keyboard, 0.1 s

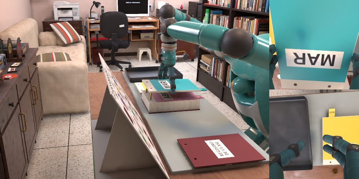R 157 349 1419, 0 100 0, 17 0 -98, 36, tips 0 -27 145, 12 26 147, -12 26 147. L 135 384 1116, 0 100 2, 17 2 -98, 126, tips 0 81 142, 12 -80 143, -12 -80 143. Base. Camera 488, 0 34 94, 100 0 0

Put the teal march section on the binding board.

R> x1 L> d5 s12
